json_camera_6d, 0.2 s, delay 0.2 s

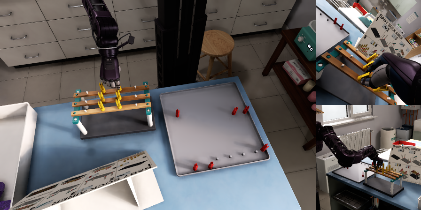R -146 -71 802, 1 54 84, 6 84 -54, 4, tips 12 25 105, 15 45 106, 6 38 54, -8 35 49, -18 34 44. Base. Camera 809, -3 -53 -84
{"arm": {"position": [-0.146, -0.071, 0.802], "rotation": [0.998, -0.058, 0.024, 0.062, 0.841, -0.538], "gripper": 0.004, "thumb": [0.012, 0.025, 0.105], "index": [0.015, 0.045, 0.106], "middle": [0.006, 0.038, 0.054], "ring": [-0.008, 0.035, 0.049], "little": [-0.018, 0.034, 0.044]}, "base": [0.000, 0.000, 0.000]}

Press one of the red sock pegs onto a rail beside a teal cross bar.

{"arm": {"position": [-0.144, -0.083, 0.779], "rotation": [0.998, -0.053, 0.016, 0.053, 0.841, -0.538], "gripper": 0.013, "thumb": [0.012, 0.022, 0.104], "index": [0.013, 0.058, 0.105], "middle": [0.006, 0.037, 0.061], "ring": [-0.008, 0.035, 0.052], "little": [-0.018, 0.033, 0.047]}, "base": [0.000, 0.000, 0.000]}
